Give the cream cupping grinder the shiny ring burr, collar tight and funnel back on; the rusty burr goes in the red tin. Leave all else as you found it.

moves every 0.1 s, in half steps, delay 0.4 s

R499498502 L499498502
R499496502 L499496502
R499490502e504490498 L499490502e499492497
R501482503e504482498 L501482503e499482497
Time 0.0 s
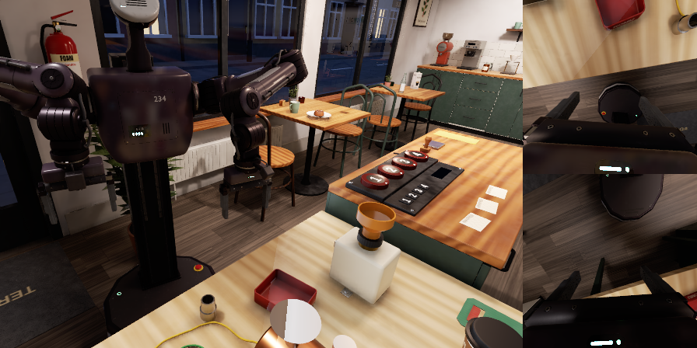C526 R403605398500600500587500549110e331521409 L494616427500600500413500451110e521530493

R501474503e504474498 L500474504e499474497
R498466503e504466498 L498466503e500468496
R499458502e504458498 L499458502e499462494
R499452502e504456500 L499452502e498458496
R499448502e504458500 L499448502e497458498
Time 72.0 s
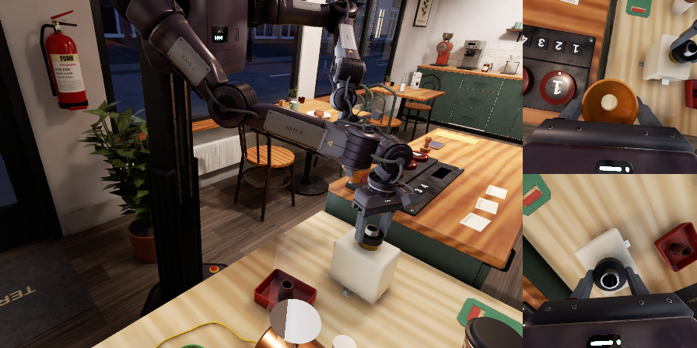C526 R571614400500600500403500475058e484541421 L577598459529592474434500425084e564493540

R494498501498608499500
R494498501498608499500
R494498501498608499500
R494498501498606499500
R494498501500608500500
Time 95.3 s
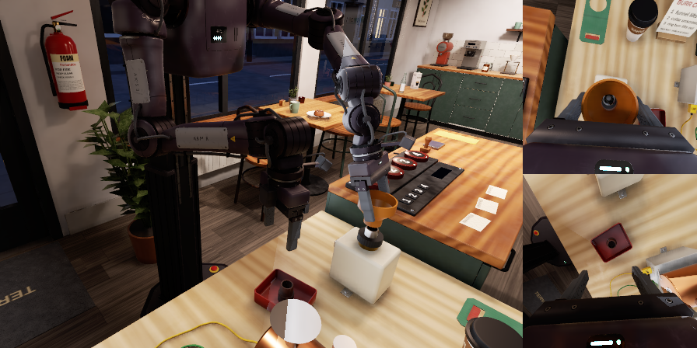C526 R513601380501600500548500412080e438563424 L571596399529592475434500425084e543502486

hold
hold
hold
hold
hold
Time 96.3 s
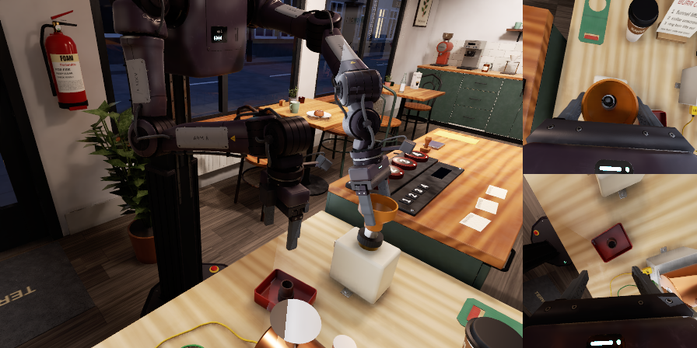C526 R514600381500600500548500412080e438563424 L572598399530592474434500425084e541504485

L495502504
L495506504
L498508503
L500508504
L500506504
L500504504
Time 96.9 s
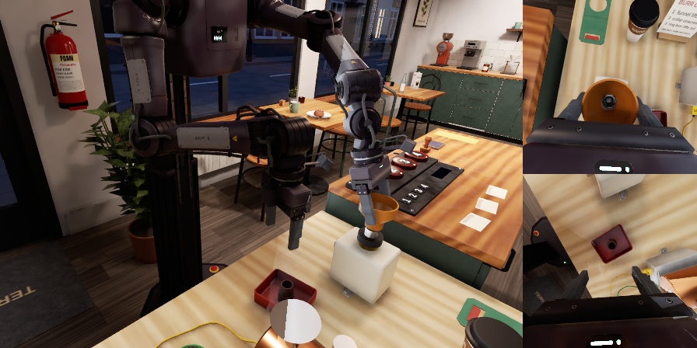C526 R514601381500600500548500412080e439563424 L572598399530592474434500425084e541504485

hold
L497498505
hold
hold
L500504504
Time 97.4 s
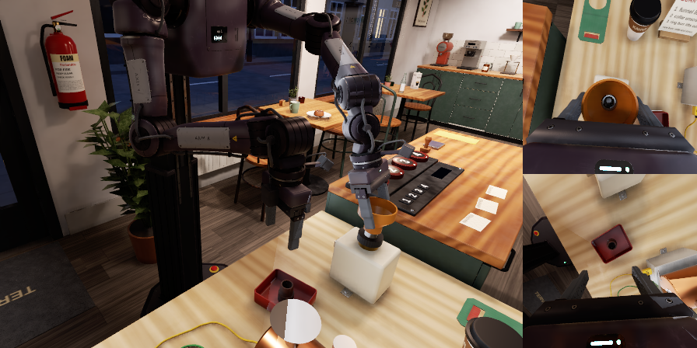C526 R514601381500600500548500412080e439563424 L572600399530592474434500425084e540505485

L500512504
L497514505
L498512503
hold
hold
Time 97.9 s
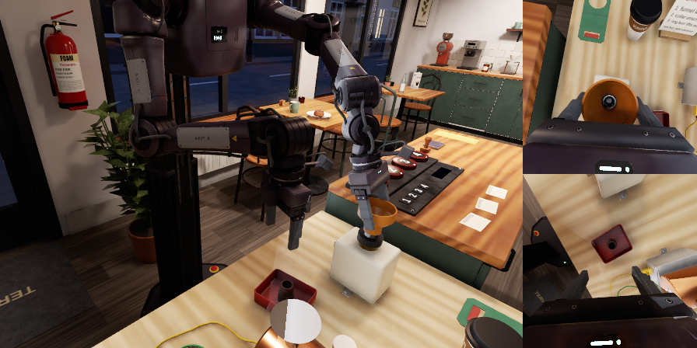C526 R514601381500600500548500412080e439563424 L572601399529592474434500425084e540506485

hold
hold
L499498506500500500526
hold
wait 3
L498498503
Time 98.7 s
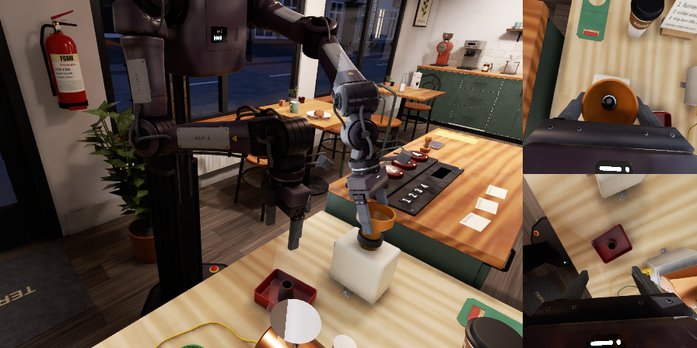C526 R514601381500600500548500412080e439563424 L572604399529592474434500425084e539508484

L498492503
L498482503
L500464504
L499444506
L498424508e521452511
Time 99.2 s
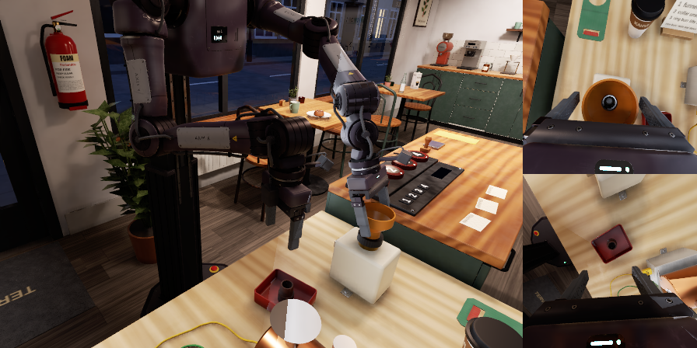C526 R515601381500600500548500412080e439563424 L572604399530592474434500425110e539508484

L494412510e522446514
L490412520e523448519
L481422531e529452529
L474452545
L466492559
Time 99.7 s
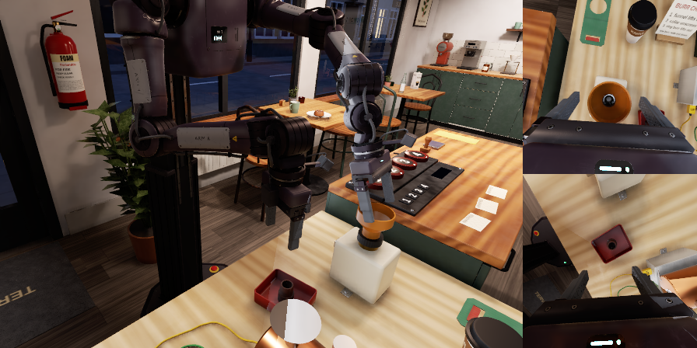C526 R515601381500600500548500412080e439564424 L572592399530592474434500425110e544500487

L464524562
L467544557
L476544544
L483532527
L491516515e502504504
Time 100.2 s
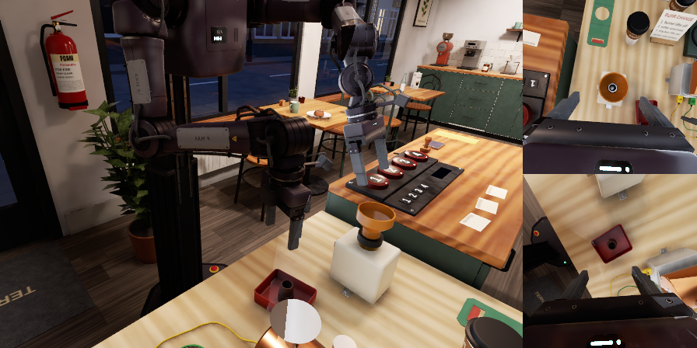C526 R514601381500600500548500412080e439564424 L566577409530592474434500425110e552489497

L495506509
hold
hold
hold
hold
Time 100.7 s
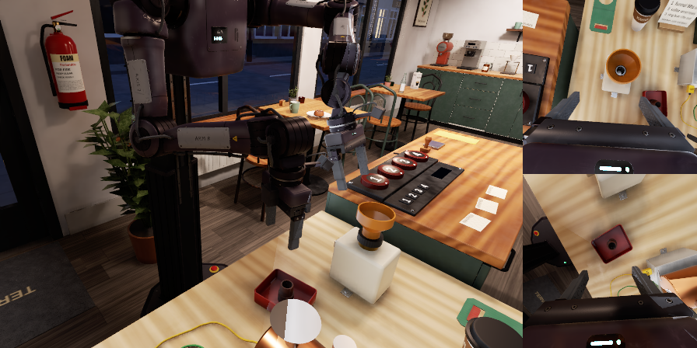C526 R515601381500600500548500412080e439564424 L561586418530592474434500425110e556493503

L499500502
L498500499
hold
hold
hold
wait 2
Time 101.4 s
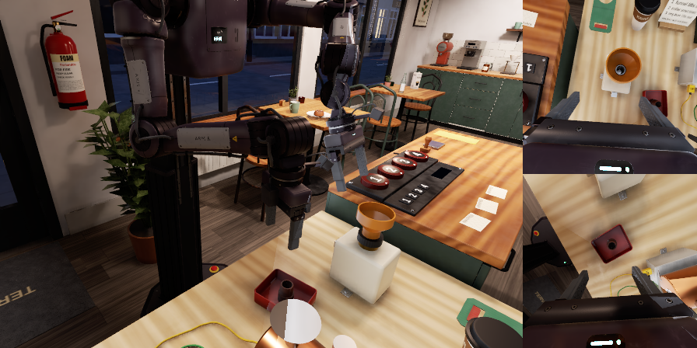C526 R515601381500600500548500412080e439564424 L560586418529592474434500425110e556494503

hold
hold
hold
hold
hold
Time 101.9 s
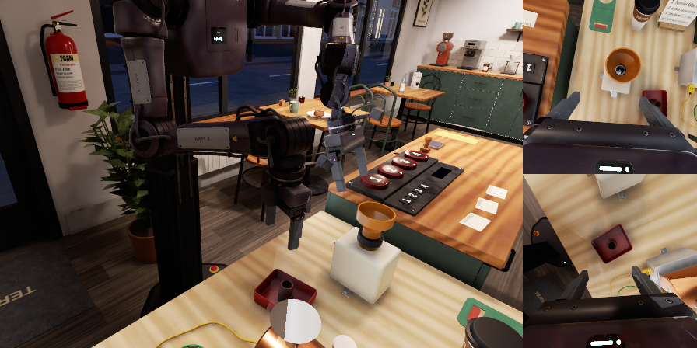C526 R514601381500600500548500412080e439564424 L560586418529592474434500425110e556494503

hold
hold
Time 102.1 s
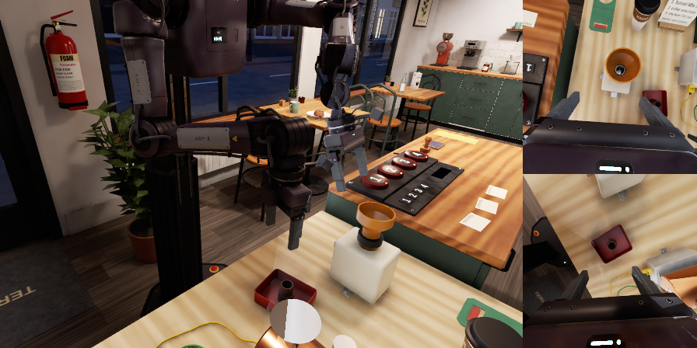C526 R514601381500600500548500412080e439564424 L560586418529592474434500425110e556494503

hold
hold
hold
hold
hold
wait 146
done
